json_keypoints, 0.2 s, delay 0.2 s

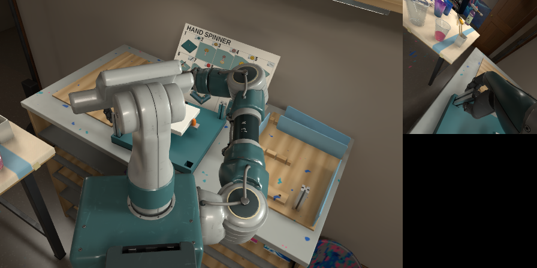R 587 117 954, -1 1 -100, 56 83 0, 19, tips 14 30 124, 23 63 125, 6 64 125, -10 43 56, -22 41 51. Base. Camera -275 -7 1708, 72 -14 -68, -11 -99 9
{"arm": {"points": [588.6, 116.2, 1074.1, 576.6, 100.9, 954.1, 598.3, 133.1, 954.1], "thumb": [14.3, 29.6, 123.9], "index": [23.3, 63.1, 125.3], "middle": [6.0, 63.9, 125.1], "ring": [-9.9, 42.7, 56.1], "little": [-21.7, 41.5, 51.4]}, "base": [0.0, 0.0, 0.000]}

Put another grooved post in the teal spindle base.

{"arm": {"points": [588.2, 115.9, 1065.6, 580.3, 106.6, 945.6, 593.7, 126.4, 945.6], "thumb": [15.4, 43.6, 120.0], "index": [22.3, 55.6, 123.2], "middle": [5.7, 57.0, 122.5], "ring": [-10.1, 42.5, 55.8], "little": [-21.2, 41.1, 51.8]}, "base": [0.1, 0.1, 0.000]}
